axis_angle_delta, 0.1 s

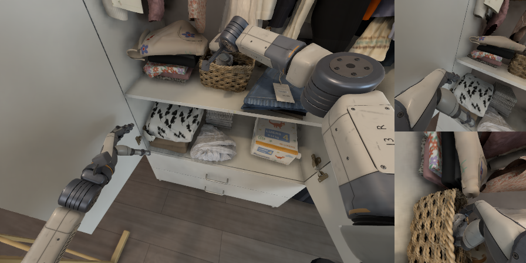R 722 -163 949, 43 -45 -78, 85 50 18, 46, tips 14 17 124, 24 77 125, 7 78 125, -10 42 58, -21 41 53. L 454 165 818, 58 -61 -53, -80 -53 -27, 96, tips 15 12 123, 21 -106 124, 4 -106 125, -13 -107 122, -28 -104 102. Camera 117 -6 1231, 65 -5 -76, -8 -100 0

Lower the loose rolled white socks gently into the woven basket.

right position: 0.0 0.0 0.0; gripper: 4.5; thumb: 0.0 -0.1 0.0; index: 0.0 0.1 0.0; middle: 0.0 0.1 0.0; ring: 0.0 -0.1 0.2; little: 0.0 0.0 0.1
